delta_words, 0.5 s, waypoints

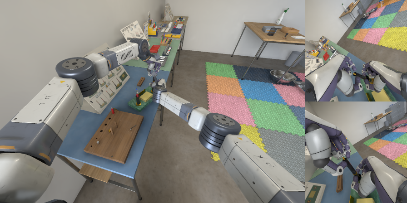R 2 478 680, -56 44 70, 78 0 63, 0, tips 18 36 106, 19 56 108, 7 45 63, -10 43 56, -22 42 51. L 9 412 675, -3 100 1, -65 -1 -76, 10, tips 18 -29 107, 18 -64 108, 7 -44 68, -10 -42 59, -22 -41 54. Head 12 44. Camera 1349, 0 69 72, 100 0 0

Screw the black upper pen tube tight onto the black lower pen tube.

R right 1 down 1 near 1 tipaway 0t504524485i507476477m500499500r500500500l501499500 L left 2 up 1 near 1 tipaway 1 ccw 45 tipright 1 close 8t499494499i500505500m500500506r500502507l501501506
